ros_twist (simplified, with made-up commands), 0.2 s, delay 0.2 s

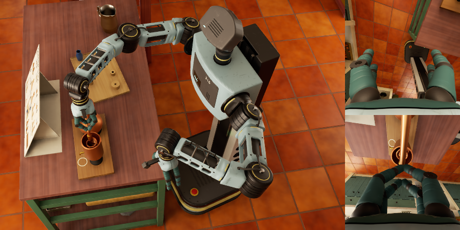R 605 -47 1077, 3 18 -98, -99 14 0, 0, tips 18 -3 131, 19 8 131, -19 4 131, -19 -7 131. L 406 261 1090, 0 0 -100, 0 -100 0, 112, tips 19 66 131, 19 -66 131, -19 -66 131, -19 66 131. Base. Camera 691 796 2445, -26 -46 -85, -90 43 4

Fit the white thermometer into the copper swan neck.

right_twist: {linear: {x: -0.015, y: -0.111, z: 0.127}, angular: {x: 0.00, y: 0.00, z: -0.07}}
right_gripper: {position: 0.036}
right_thumb: {thumb_x: -0.001, thumb_y: -0.088, thumb_z: 0.007}
right_index: {index_x: 0.000, index_y: 0.093, index_z: 0.013}
right_middle: {middle_x: 0.000, middle_y: 0.105, middle_z: 0.013}
right_ring: {ring_x: 0.000, ring_y: -0.099, ring_z: 0.013}
left_twist: {linear: {x: 0.000, y: 0.000, z: 0.000}, angular: {x: 0.00, y: 0.00, z: 0.00}}
left_gripper: {position: 0.112}
left_thumb: {thumb_x: 0.000, thumb_y: 0.000, thumb_z: 0.000}
left_index: {index_x: 0.000, index_y: 0.000, index_z: 0.000}
left_middle: {middle_x: 0.000, middle_y: 0.000, middle_z: 0.000}
left_ring: {ring_x: 0.000, ring_y: 0.000, ring_z: 0.000}
cmd_vel: {linear: {x: 0.000, y: 0.000}, angular: {z: 0.00}}
